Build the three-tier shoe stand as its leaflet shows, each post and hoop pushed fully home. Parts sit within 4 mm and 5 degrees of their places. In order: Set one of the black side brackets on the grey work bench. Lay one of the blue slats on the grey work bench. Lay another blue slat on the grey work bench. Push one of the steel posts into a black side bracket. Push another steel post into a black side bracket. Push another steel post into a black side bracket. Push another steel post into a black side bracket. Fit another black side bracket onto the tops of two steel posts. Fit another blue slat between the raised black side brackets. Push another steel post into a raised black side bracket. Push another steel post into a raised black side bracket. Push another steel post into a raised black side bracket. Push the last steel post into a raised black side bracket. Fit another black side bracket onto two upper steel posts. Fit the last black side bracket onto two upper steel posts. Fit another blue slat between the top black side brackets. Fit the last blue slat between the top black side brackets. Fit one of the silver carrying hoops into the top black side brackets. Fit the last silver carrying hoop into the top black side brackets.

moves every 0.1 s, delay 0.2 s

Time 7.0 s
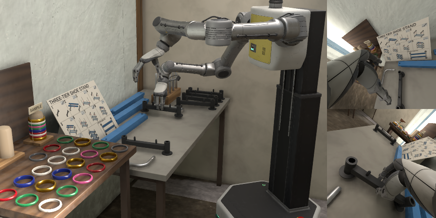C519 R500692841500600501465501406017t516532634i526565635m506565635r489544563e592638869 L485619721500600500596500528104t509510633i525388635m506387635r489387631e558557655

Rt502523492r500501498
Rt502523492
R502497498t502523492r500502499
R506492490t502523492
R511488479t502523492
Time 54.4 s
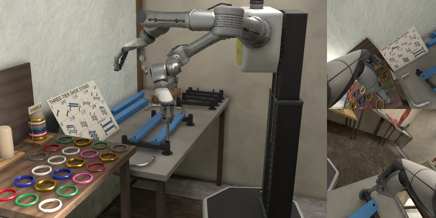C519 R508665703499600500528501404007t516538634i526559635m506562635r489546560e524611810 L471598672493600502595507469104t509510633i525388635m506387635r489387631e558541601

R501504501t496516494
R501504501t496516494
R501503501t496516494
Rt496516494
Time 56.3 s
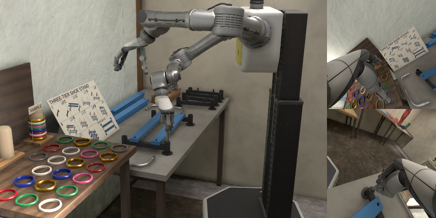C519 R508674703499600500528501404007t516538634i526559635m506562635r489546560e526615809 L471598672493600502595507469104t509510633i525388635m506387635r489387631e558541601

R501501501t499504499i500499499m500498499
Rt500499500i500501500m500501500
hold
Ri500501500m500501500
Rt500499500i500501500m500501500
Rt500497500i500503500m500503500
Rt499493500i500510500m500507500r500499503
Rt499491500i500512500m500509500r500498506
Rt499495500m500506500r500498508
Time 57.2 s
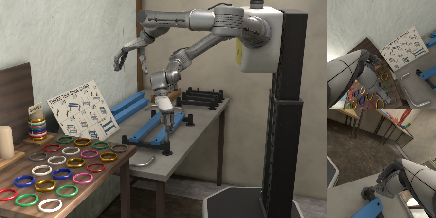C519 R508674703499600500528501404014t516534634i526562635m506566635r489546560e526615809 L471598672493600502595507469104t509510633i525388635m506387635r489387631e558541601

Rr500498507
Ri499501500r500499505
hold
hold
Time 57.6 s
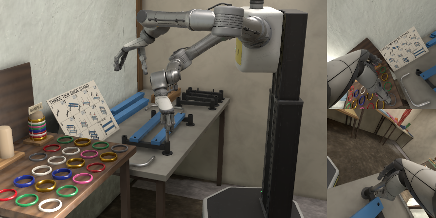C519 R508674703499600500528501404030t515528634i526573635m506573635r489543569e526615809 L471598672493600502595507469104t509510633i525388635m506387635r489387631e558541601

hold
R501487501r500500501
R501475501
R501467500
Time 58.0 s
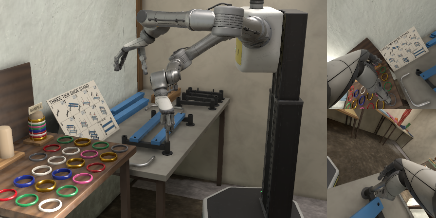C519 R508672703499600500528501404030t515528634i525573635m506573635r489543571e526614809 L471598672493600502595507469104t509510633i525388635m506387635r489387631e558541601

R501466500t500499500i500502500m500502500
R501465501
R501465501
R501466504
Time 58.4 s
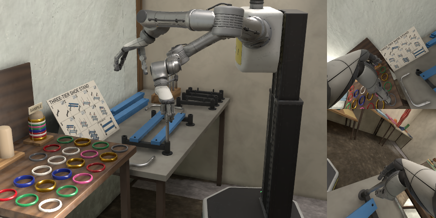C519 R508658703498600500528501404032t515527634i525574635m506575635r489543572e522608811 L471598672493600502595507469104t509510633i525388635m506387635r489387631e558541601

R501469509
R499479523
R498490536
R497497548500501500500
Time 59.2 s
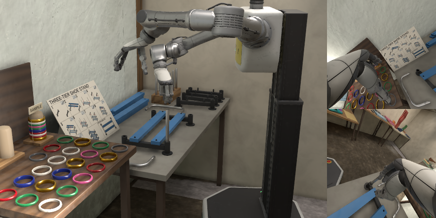C519 R506645728498600499524500403032t515527634i525575635m506575635r489543572e525602835 L471598673493600502595507469104t509510633i525388635m506387635r489387631e559541601

R496503555500510499500
R497504555500511500500
R497504555501512500500
R496504555501513500500
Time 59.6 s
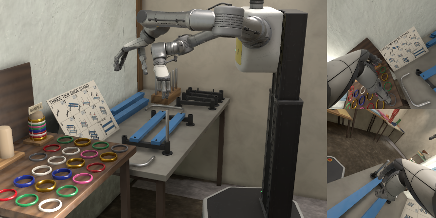C519 R504647752498600500510500401032t515527634i525575635m506575635r489543572e536601856 L471598672493600502595507469104t509510633i525388635m506387635r489387631e559541601

R496503554500513499500
R497502554500513499500
R496502554500514500500
R496502555501515500500
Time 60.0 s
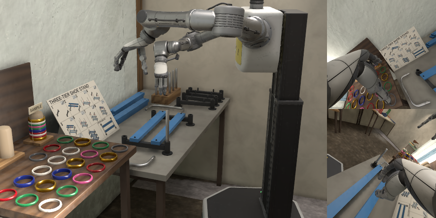C519 R502648775499600500490500400032t515527634i525575635m506575635r489543572e550598873 L471598672493600502595507469104t509510633i525388635m506387635r489387631e559541601

R497502555501515500500
R496501554500515500500
R496501554500516500500
R496501554500516500500
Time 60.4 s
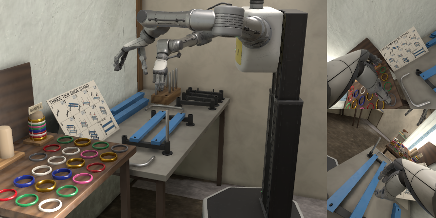C519 R500649798499600500469500405032t515527634i525575635m506575635r489543572e566591886 L471598673493600502595507469104t509510633i525388635m506387635r489387631e559541601

R497500554500516500500
R497499554500516500500
R497499554501516500500
R497499554501515500500
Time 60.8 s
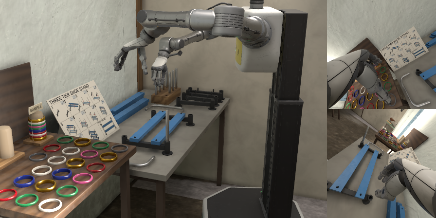C519 R497649825500600500444500417032t515527634i525575635m506575635r489543572e580583894 L471598673493600502595507469104t509510633i525388635m506387635r489387631e559541601

R496499553500515500500
R497499553500515500500e516480506
R497498554501515500500
R497497554501515500500
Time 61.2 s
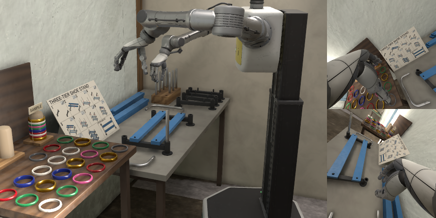C519 R495649848500600500427500432032t515527634i525575635m506575635r489543572e589574898 L471598673493600502595507469104t509510633i525388635m506387635r489387631e559541601

R497497554500514500500
R497497554500514500500
R497498553501513500500
R497498553501512500500
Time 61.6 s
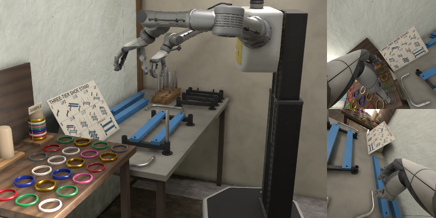C519 R494648868500600499416500446032t515527634i525575635m506575635r489543572e595567899 L471598673493600502595507469104t509510633i525388635m506387635r489387631e559541601

R497498554501511500500
R497498553501511501500
R497500550501510500500
R498501544501508500500
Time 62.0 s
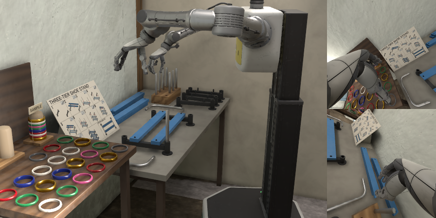C519 R492648894500600499407500463032t515527634i525575635m506575635r489543572e596566900 L471598673493600502595507469104t509510633i525388635m506387635r489387631e559541601

R498501536501506500500
R499504526501504500500
R499504518
R500502509501501500500
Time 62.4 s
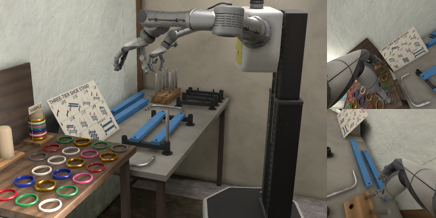C519 R491649907500600499404500471032t515527634i525575635m506575635r489543572e595569899 L471598673493600502595507469104t509510633i525388635m506387635r489387631e559541601

R501500503
R501499500
hold
hold
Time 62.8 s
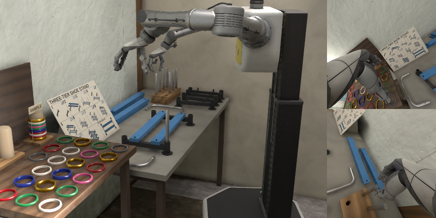C519 R490650910500600500404500471032t515527634i525575635m506575635r489543572e594570899 L471598673493600502595507469104t509510633i525388635m506387635r489387631e559541601

hold
hold
R501498498
hold
R501499498
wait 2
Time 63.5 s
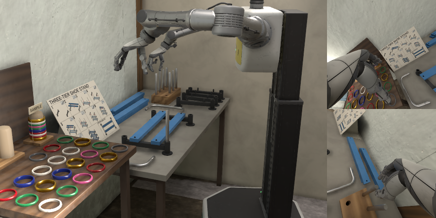C519 R490650910500600500404500471032t515527634i525575635m506575635r489543572e594570899 L471598673493600502595507469104t509510633i525388635m506387635r489387631e559541601

R501508499e496505499
R501519499e494511498
R501528499
R501531500
R501533499499501501500
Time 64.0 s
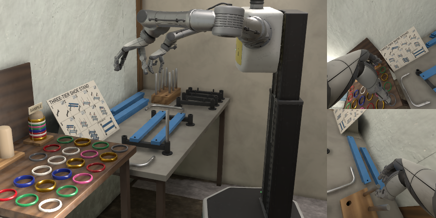C519 R490656910500600500404500471032t515527634i525575635m506575635r489543572e592574899 L471598673493600502595507469104t509510633i525388635m506387635r489387631e559541601

R501532499
R501529499
R501524500501500500500
R501518500
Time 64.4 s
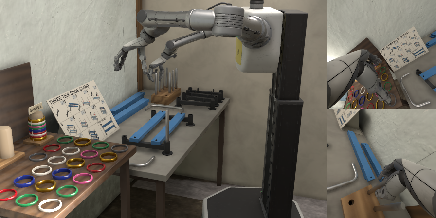C519 R490670909500600499404499472032t515527634i525575635m506575635r489543572e590584896 L471598673493600502595507469104t509510633i525388635m506387635r489387631e559541601

R501513499
R501507499
hold
hold
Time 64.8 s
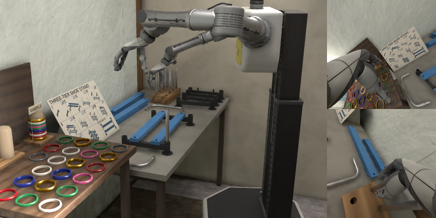C519 R490678909500600499404500472032t515527634i525575635m506575635r489543572e589589895 L471598673493600502595507469104t509510633i525388635m506387635r489387631e559541601

Rt501503500i500499500m500498500
Rt501506500i500496500m500495500
R501499499t501506500i500496500
Rt501505500i500496500m500495500
Rt501505500i500496500m500495500
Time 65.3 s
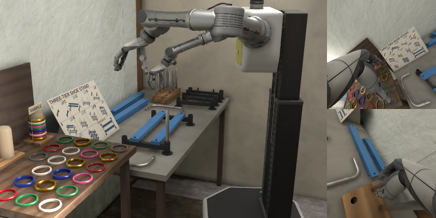C519 R490678910500600500404500472026t515531634i525573635m506572635r489543572e589589895 L471598673493600502595507469104t509510633i525388635m506387635r489387631e559541601

Rt501505500i500496500m500495500
Rt500502500i500495500m500495500
Rt500499500i500495500m500495500
Ri500495500m500495500
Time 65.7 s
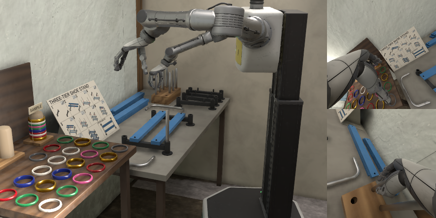C519 R490678910500600500404500472015t516536635i525568635m506566635r489543572e589589895 L471598673493600502595507469104t509510633i525388635m506387635r489387631e559541601

Ri500495500m500497500
Ri500495500m500500499
Ri500495500
Ri500495500
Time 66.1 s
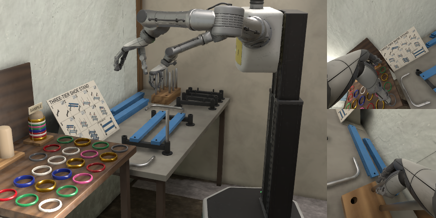C519 R490678909500600500404500472012t516534635i525560636m506562636r489543572e589589895 L471598673493600502595507469104t509510633i525388635m506387635r489387631e559541601

Rt501506498i500499499m500498499
Rt501511497i499498498m500496499r500501498
Rt501510497r500500497
R501497500t501509498i499496499m500495499r500500497
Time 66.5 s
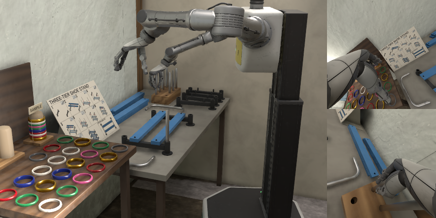C519 R490678909500600500404500472009t516536634i526559635m507562635r489543571e589589895 L471598673493600502595507469104t509510633i525388635m506387635r489387631e559541601

R501490500t501510497i499495498m500494497r500500497
R501482499t501511497r500500497
R501476499t501511497r500500497
R501474499t501511497i499496499r500500497e503482504
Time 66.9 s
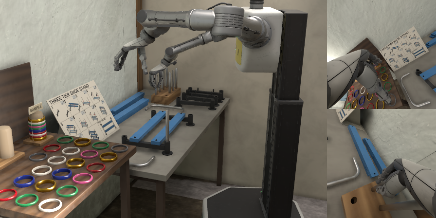C519 R490676910500600500404500472008t516536634i525558635m507562635r489544567e590587896 L471598673493600502595507469104t509510633i525388635m506387635r489387631e559541601

R501475500t501511497r500501497e501483504
R501480499t501511497r500501497
R501488499t500511497r500501497
Rt500511497r500501498
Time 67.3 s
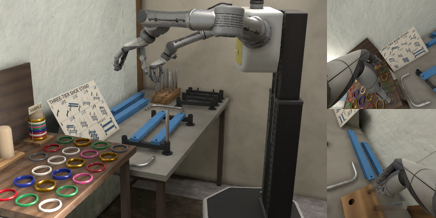C519 R491666910500600500404500472008t516537634i526558635m507562635r489544563e591579898 L471598673493600502595507469104t509510633i525388635m506387635r489387631e559541601

Rt500511497
Rt500511497r500502499
R500498497t500511497m499493497
R498497487t500511497
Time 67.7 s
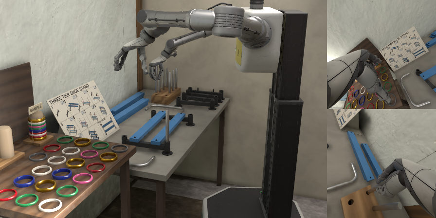C519 R491665910500600500404500472008t516537634i526558635m507562635r489546561e592579898 L471598673493600502595507469104t509510633i525388635m506387635r489387631e559541601

R496497474t500511497
R494497461t500511496
R492498452t500510496
R491499447500497501500t500512496i499495498
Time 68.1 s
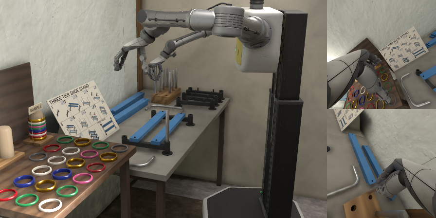C519 R489664900500600500404500472007t516537634i526558635m506562635r489547560e592577898 L471598673493600502595507469104t509510633i525388635m506387635r489387631e559541601

R491500445500495501500t500514496i499494498m500492497
R491500445499494501500t500516495i498494497m500492496
R491500445499493500500t500515495
R490500446500492500500t500515495m500491496
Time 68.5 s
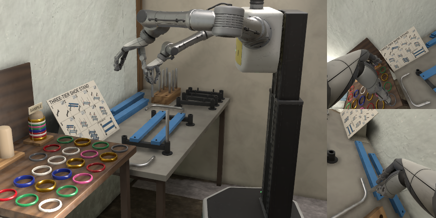C519 R484664874499600500406499465007t516537634i525558635m506561635r489547560e589581897 L471598673493600502595507469104t509510633i525388635m506387635r489387631e559541601

R491501446500491500500t500513496i499495498m500493497
R491500445500490501500t500511497i500496499
R491500445499490501500t499510497
R491499446499490500500t499510497e474515487
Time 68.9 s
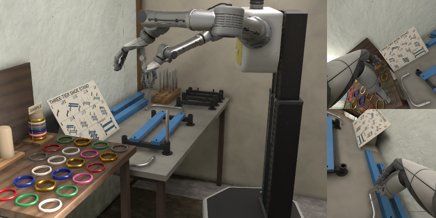C519 R480665854499600500411499455007t516537634i525558635m507562635r489547560e582589893 L471598673493600502595507469104t509510633i525388635m506387635r489387631e559541601

R491499446500490500500t499510497i499497499e472514485
R491499446500489501500t499511497
R491498445500489501500t499511497
R491497446500489500500t499510497
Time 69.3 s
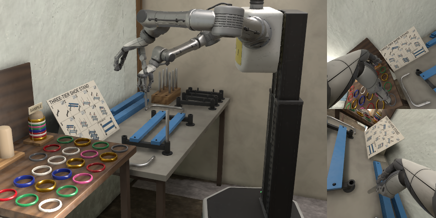C519 R476665830499600500419499441007t516537634i526558635m507562635r489547560e572596887 L471598673493600502595507469104t509510633i525388635m506387635r489387631e559541601

R491497446500489500500t499510497
R491497446500488500500t499512496i499496498
R491497446500488500500t499511497i499497499
R491496447500488501500t499512496i499496498
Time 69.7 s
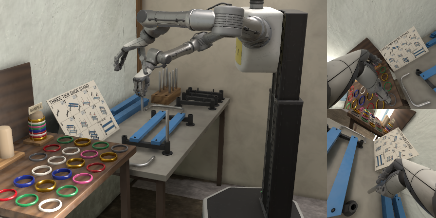C519 R472665807499600500430500429007t516537634i526558635m507562635r489547560e559602878 L471598673493600502595507469104t509510633i525388635m506387635r489387631e559541601

R492496447499489501500t499514496m500492496
R492495447499489500500t500515495i498494498m500491496
R491495447500489500500t500515495i498495498
R491494447500489501500t499515495
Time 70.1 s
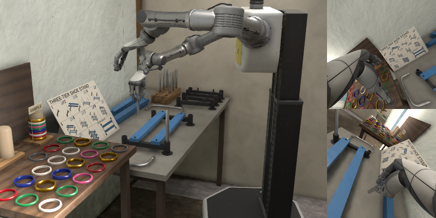C519 R468663784499600500443499418007t516537634i526558635m507562635r489547560e545605865 L471598672493600502595507469104t509510633i525388635m506387635r489387631e559541601

R492494446500490501500t499515495
R492494447500490501500t499515495
R492494447500490501500t499515495m499490495
R492494447500491500500t499515495
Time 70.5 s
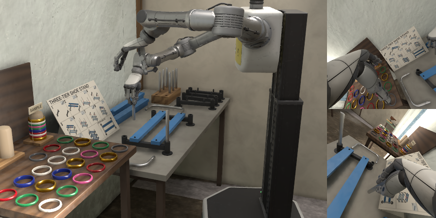C519 R463662761499600500457500410007t516537634i525558635m507562635r489547560e533605849 L471598672493600502595507469104t509510633i525388635m506387635r489387631e559541601

R492496448500492500500t499515495
R492497448500492501500t499515495e479493451
R492498450500493501500t499515495e482492451
R493500457499495501500t499515495
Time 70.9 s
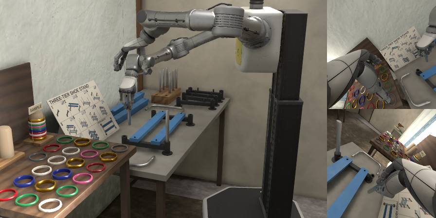C519 R460661737499600501469500405007t516537634i525558635m507562635r489547560e523603828 L471598672493600502595507469104t509510633i525388635m506387635r489387631e559541601

R495502464499496501500t499515495
R496505475t499515495
R498507485500498501500t499515495
R500505494t499515495
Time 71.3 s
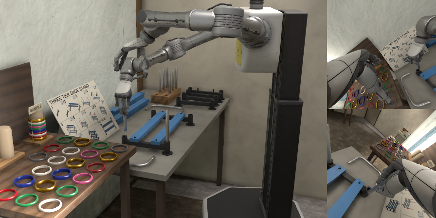C519 R457662721499600500476500403007t516537634i525558635m507562635r489547560e519601812 L471598672493600502595507469104t509510633i525388635m506387635r489387631e559541601

R501502499t499515495
R501500500t498510497i500498499m499492496
Rt498510497
Rt498510497
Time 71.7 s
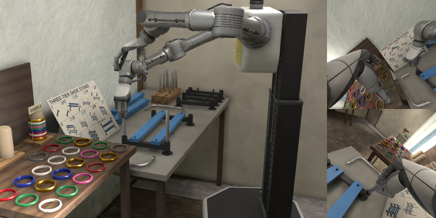C519 R456664719498600500477500403007t516537634i525558635m507562635r489547560e519602809 L471598672493600502595507469104t509510633i525388635m506387635r489387631e559541601

Rt498510497
Rt498510497
Rt498510497
R502498502t498510497
R502498503t498510497
Rt498510497
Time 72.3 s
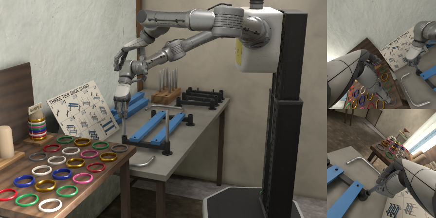C519 R456664719498600500477500403007t516537634i526558635m506562635r489547560e519602809 L471598672493600502595507469104t509510633i525388635m506387635r489387631e559541601

Rt498510497i499498500
Rt497510497
Rt497510497
R502501501t497510497i500497499
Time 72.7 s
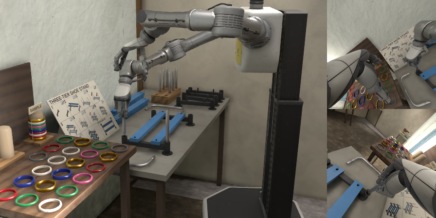C519 R456664720498600500477500403007t516537634i525558635m506562635r489547560e519602810 L471598672493600502595507469104t509510633i525388635m506387635r489387631e559541601

R502504502t497510497
R501506502t497510497
R501506501t497510497i499498499
R502505501t497510497
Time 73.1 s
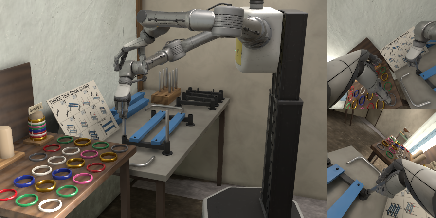C519 R456666720498600500477500403007t516537634i526558635m506561635r489547560e519603809 L471598672493600502595507469104t509510633i525388635m506387635r489387631e559541601

R502503501t497510497
R501504502t497512496i499497499m500492496
Rt497513496m500491496
Rt498515495i499496498m500490495
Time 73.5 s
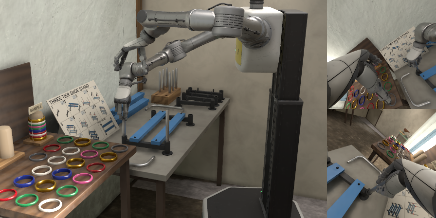C519 R457667720498600500477500403007t516537634i525558635m506561634r489547560e519603809 L471598672493600502595507469104t509510633i525388635m506387635r489387631e559541601

Rt497515495
Rt497515495i499496499
R502501502t497515495
R502498502t497515495
R501496502t497515495
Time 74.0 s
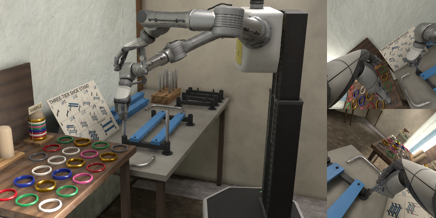C519 R456667720498600500477500403007t516537634i525557635m507561634r489547560e519603809 L471598672493600502595507469104t509510633i525388635m506387635r489387631e558541601

R501495501t497512496i499498499m499491496
Rt496510497i500499499m499492496
R502497501t496510497
Rt496510497
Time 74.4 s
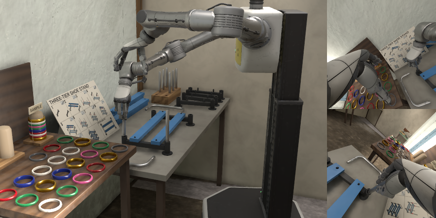C519 R456666720498600500477500403007t516537634i525558635m506561634r489547560e519603809 L471598672493600502595507469104t509510633i525388635m506387635r489387631e559541601

Rt496510497
Rt496510497
R502499500t496510497
R502500500t496510497
R503501500t496510497
R502502500t496510497
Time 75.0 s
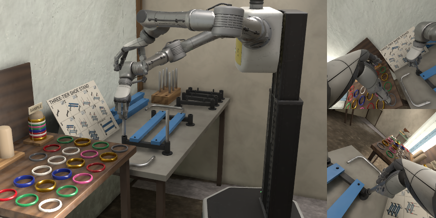C519 R457666720498600500477500403007t516537634i526558635m506561634r489547560e519603809 L471598672493600502595507469104t509510633i525388635m506387635r489387631e559541601

R501503500t496510497
R501503501t496510497
R502502501t496510497
Rt496510497
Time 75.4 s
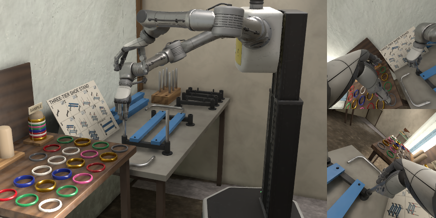C519 R457668719498600500477500403007t516537634i526558635m506561634r489547560e520604809 L471598672493600502595507469104t509510633i525388635m506387635r489387631e559541601

R501499501t496510497
Rt496510497
Rt496510497
R501500501t496510497m500492497
R501504501t496510497
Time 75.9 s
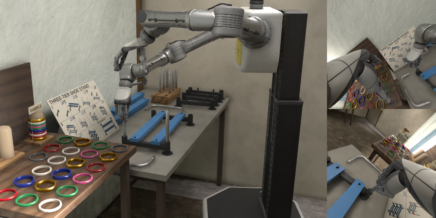C519 R457668720498600500477500403007t516537634i526558635m506561634r489547560e520604809 L471598672493600502595507469104t509510633i525388635m506387635r489387631e559541601

R501507501t496510497
R501508501t496510497
R500508501t496510497
R501508501t496510497
